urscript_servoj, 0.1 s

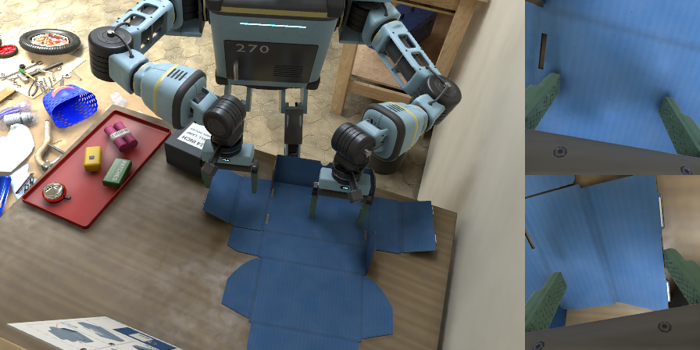R joints 122 24 -98 90 -85 80 -107, 538 -85 51, 2 7 -100, -14 -99 -7, 103. L joints 101 32 -73 89 68 -90 45, 591 169 16, 18 -2 -98, -14 -99 0, 104. Torso joints 396. Base. Camera 1291 -36 906, -68 2 -73, -2 100 5
servoj([2.1348, 0.4224, -1.7145, 1.5652, -1.4806, 1.3965, -1.8657]) # right
rq_move(17) # right
servoj([1.7561, 0.5611, -1.2751, 1.5518, 1.1884, -1.5699, 0.7938]) # left
rq_move(14) # left
set_torso([0.396])
set_base([0.000, 0.000, 0.0000])

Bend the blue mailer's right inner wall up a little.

servoj([2.1430, 0.4017, -1.6769, 1.5416, -1.4528, 1.3847, -1.8677]) # right
rq_move(22) # right
servoj([1.7339, 0.5546, -1.2894, 1.5308, 1.1760, -1.5436, 0.7847]) # left
set_torso([0.395])
set_base([0.000, 0.000, 0.0002])
